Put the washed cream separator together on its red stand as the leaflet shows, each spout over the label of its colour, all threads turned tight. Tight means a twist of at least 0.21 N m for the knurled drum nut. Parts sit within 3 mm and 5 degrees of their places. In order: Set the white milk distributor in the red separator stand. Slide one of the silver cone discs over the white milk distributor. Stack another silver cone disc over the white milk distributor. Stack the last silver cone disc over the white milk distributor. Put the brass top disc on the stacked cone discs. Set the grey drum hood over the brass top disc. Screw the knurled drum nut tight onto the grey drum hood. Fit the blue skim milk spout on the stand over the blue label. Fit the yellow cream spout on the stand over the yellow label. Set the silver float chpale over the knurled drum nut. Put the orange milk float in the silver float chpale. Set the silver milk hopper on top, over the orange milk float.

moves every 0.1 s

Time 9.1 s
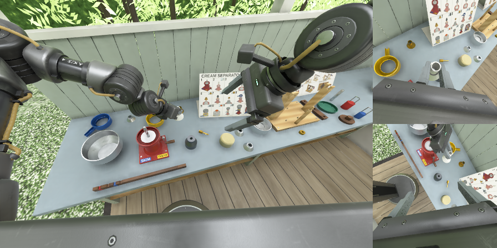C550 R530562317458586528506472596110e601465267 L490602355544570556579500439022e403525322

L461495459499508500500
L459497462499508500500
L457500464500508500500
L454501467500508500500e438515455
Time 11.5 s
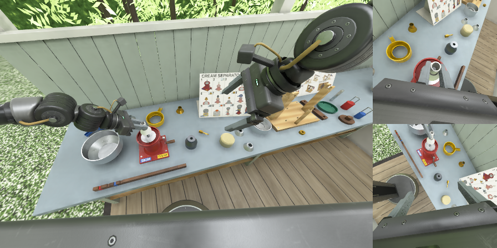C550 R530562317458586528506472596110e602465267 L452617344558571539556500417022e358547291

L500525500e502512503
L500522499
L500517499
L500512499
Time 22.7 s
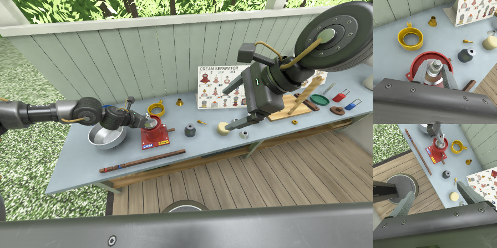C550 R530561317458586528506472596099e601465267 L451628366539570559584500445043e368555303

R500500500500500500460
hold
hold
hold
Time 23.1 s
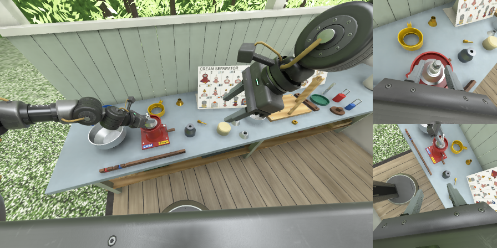C550 R530562317458586528506472596059e601465267 L451628366539570559584500445050e368555303

hold
R503504503500501501500 L498496497
R508511510499504502500e511509517 L495489492
R515522517498508503500e521519530 L489481486500499500500
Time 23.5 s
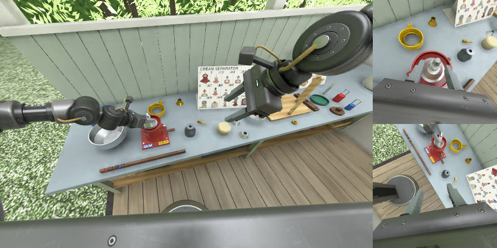C550 R532565320457586529510473596059e603467270 L449626364539570560584500445050e367554302

R522532523497511504500e530531539 L482473482500497500500
R526538525497512505500e536541540 L474473483501493500500
R528540526498513506500e542551538 L467478488502488499500
R528540527499514506500e544560533 L464486493502484499500
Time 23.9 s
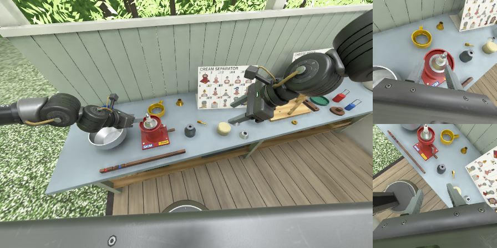C550 R542581330456584533529478593059e618483286 L437616358531569565590500456050e359548293

R527540528499514506500e544566526 L463490497502482499500
R527540529499514506500e541568518 L464492499502482499500
R528540529499514506500e537569511 L464493499502483499500
R528539529500515506500e533567504 L465493498502483500500
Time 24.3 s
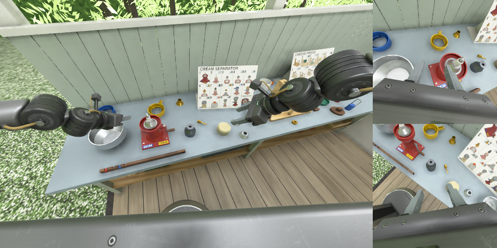C551 R553597342456580540548483586059e635511294 L422613357515566573598500480050e354546285

R527538528500514506500e526563499 L466493498502483500500
R527539528500514506500e524562494 L470493498502485500500
R527539529501514506500e517553493 L476495499502489500500
R528539529501515506500 L485497499501493500500
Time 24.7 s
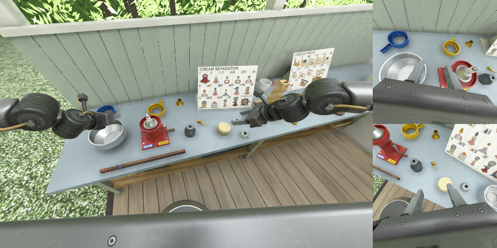C550 R565614354459577549566488574059e645536292 L411610356501564577600500499050e353543282

R527539529502515506500
R526537529502514506500 L499500500
R527538529502514507500
R527538529503514507500e500531499 L500500500
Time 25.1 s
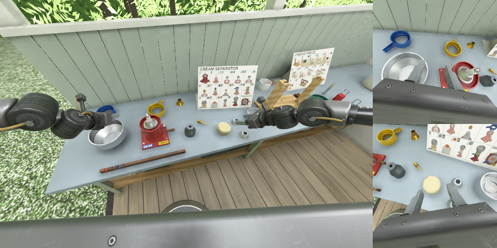C550 R577630365463572559581493559059e647548291 L410610356500564577600500500050e353543282

R527539529503515506500
R527539530504515506500
R525536530504514506500
R522533526504512505500
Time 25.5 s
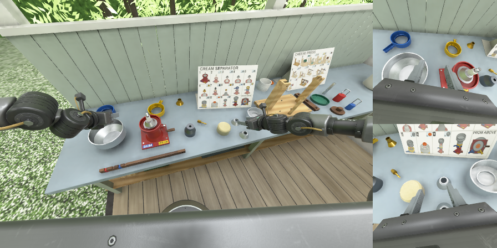C550 R589646377471567568591498540059e645559293 L410609356500564577600500500050e353542282

R517525521503510504500
R511516514503507503500
R503505507
hold
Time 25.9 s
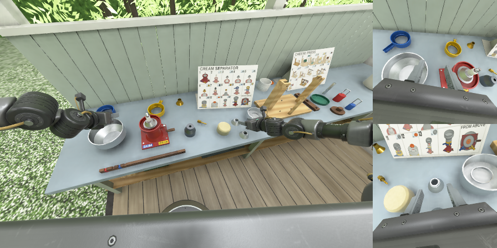C550 R593652382475564572594500533059e642565295 L410609356500564577600500500050e353542282

hold
hold
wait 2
R499500501
hold
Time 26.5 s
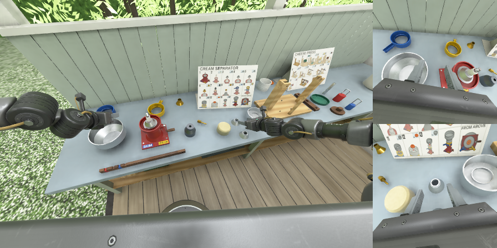C550 R593651382475564572594500533059e642565295 L410609356500564577600500500050e353542282

hold
hold
R497506507
R494513515
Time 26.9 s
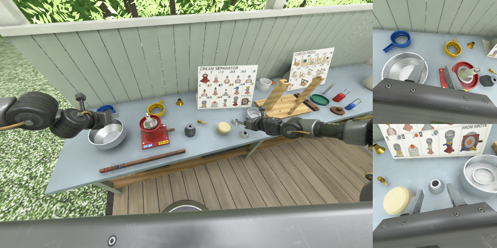C550 R592653384475564573594500533059e641566297 L410609356500564577600500500050e353542282

R492518520499501500500
R492519521
R493518519
R495514515
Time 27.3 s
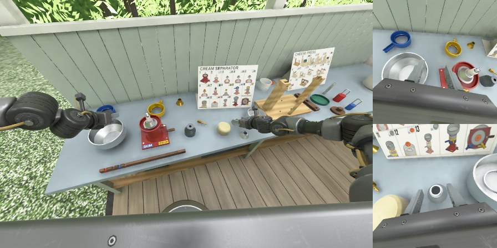C551 R589661392475565572595500532059e634572303 L410609356500564577600500500050e353542282

R497507508
R499502503
hold
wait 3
R501500500
